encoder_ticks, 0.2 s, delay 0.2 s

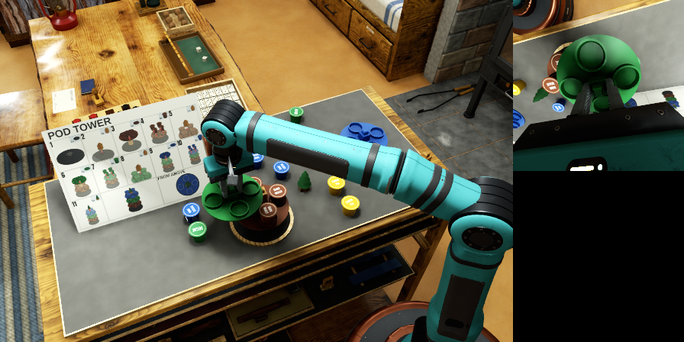R joints -34 2 88 0 91 44, 569 343 199, -1 0 -100, 18 98 0, 27. Camera -93 673 1097, 57 -35 -75, -55 -84 -2
1662,2067,3044,2051,3081,2552,27

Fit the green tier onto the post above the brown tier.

1735,2017,3097,2046,3080,2479,19
